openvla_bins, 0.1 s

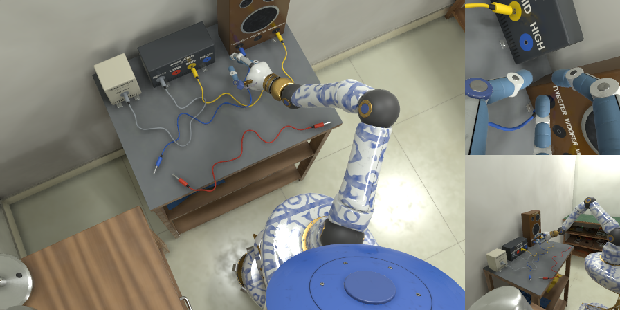R 9 -292 1617, -68 -49 55, 45 -87 -21, 27, tips 0 -21 146, 18 10 146, -19 11 146. Base. Camera 1570, 0 -29 -96

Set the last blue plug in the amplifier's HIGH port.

122 137 123 132 119 117 49 128 128 128 128 128 128 128 128 128 128 128 128
